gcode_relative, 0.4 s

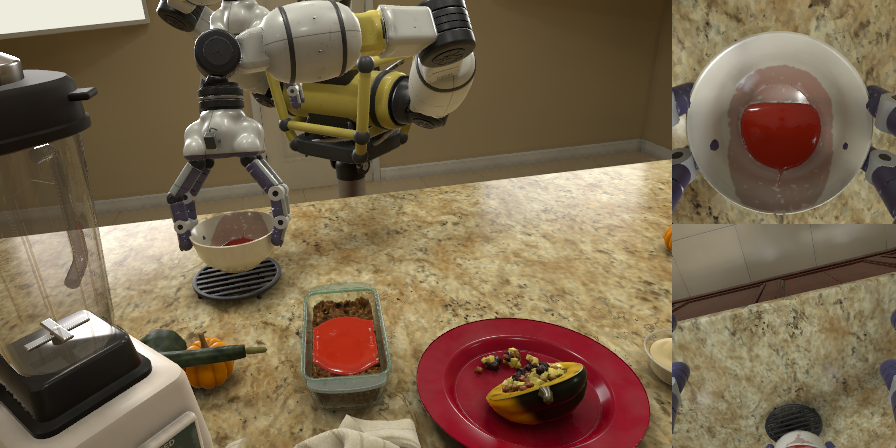R 549 158 282, 0 0 -100, -59 81 0, 202, tips 29 -117 235, 29 116 235, -29 116 235, -29 -116 235. L 874 438 113, 22 18 -96, 63 -78 0, 149, tips 29 85 235, 29 -90 235, -29 -83 235, -29 77 235. Camera 1439 1231 557, -67 -62 -42, -65 76 -7

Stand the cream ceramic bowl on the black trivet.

T1 G91 G1 X0.1 Y-0.1 Z0.0
T2 G91 G1 X-3.0 Y-10.1 Z-30.1 A-0.3 B0.6 C-0.3 S133.6
